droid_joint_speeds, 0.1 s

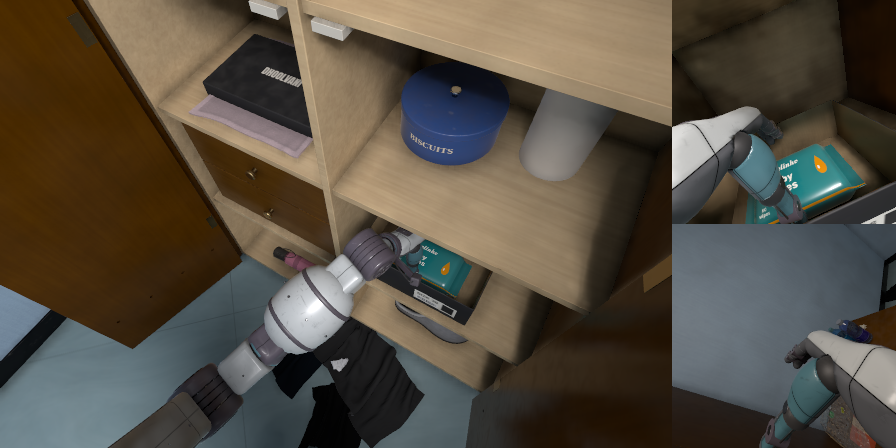R joints 41 51 57 141 63 -82 115, 519 -496 1242, 84 54 1, 53 -83 -18, 119, tips 21 -14 152, 30 130 154, 6 130 155. L joints 60 13 -21 91 13 -60 26, 877 93 612, 20 -21 -96, -98 0 -20, 119, tips 21 14 152, 30 -130 154, 6 -130 154. Torso joints 290. Camera 405 -37 1550, 39 34 -86, 54 -84 -9

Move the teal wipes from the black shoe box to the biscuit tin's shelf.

[0.00, 0.00, 0.00, 0.00, 0.00, 0.00, 0.00, 0.00, 0.000, 0.000, 0.000, 0.000, 0.000, 0.000, 0.000, 0.000, 0.000, 0.10, -0.03, -0.05, -0.30, 0.15, -0.11, -0.03, 0.00, 0.000, 0.000, 0.000, 0.000, 0.000, 0.000, 0.000, 0.000, 0.000, -0.001]
